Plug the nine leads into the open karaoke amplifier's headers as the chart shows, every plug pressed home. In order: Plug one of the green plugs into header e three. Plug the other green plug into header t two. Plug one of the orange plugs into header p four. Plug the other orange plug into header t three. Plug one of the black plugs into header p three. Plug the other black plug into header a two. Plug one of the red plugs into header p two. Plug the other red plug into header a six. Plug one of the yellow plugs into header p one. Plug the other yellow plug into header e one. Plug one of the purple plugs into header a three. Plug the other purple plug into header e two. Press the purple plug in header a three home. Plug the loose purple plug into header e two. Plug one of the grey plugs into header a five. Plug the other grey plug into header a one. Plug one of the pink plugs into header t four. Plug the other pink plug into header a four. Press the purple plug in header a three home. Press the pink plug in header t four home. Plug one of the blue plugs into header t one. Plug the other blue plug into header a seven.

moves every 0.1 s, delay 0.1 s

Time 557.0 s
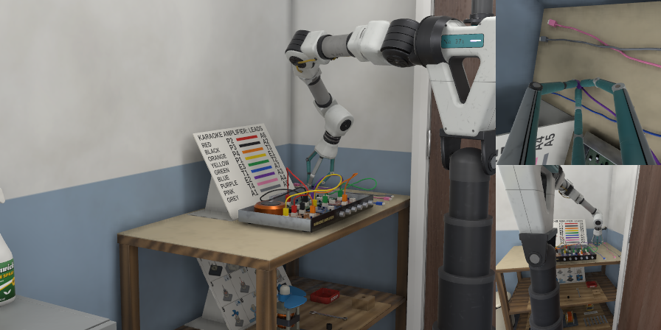C509 R561624910470586542554551433008t500491698i509506699m491505699e549501821

R500493497
R500484495501499501500m513498495
R501474487501496502500t500504499i491494496m509494496
R502469475502492505500
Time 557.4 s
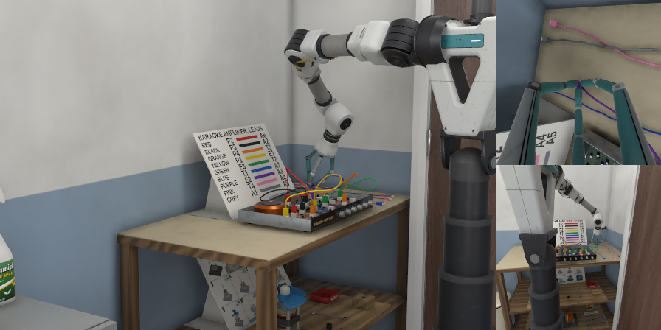C509 R561622910470586542554552434008t500491697i509506699m491506698e548501820

R502469461504488507500
R500474449505486509500i490497496m510497496
R497479441507486509500
R494484437507486510500i490498496
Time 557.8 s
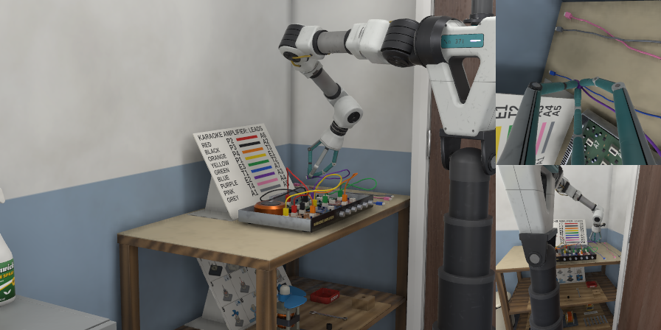C509 R560613897459581541558558443006t500492697i510504698m491504698e544497816

R491489436507487509500
R488493437506488509500i489498497m510498497
R484500443505490507500
R483508452503493505500
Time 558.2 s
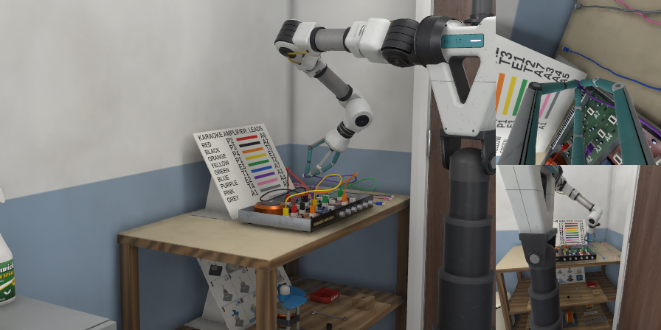C509 R556609877446573541559568456006t500492697i510505698m491504698e540494813

R486514466502495503500t500502499i489497496m511497496
R492518481
R497516491
Rt500501500i489498496
